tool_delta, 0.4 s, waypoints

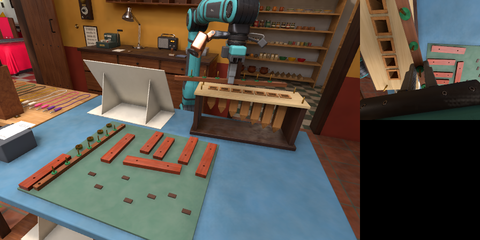R 195 198 711, -1 100 0, -5 0 -100, 17. Base. Camera 1248, 2 47 88, 100 -4 0

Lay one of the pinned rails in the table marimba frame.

R590472518501501528493
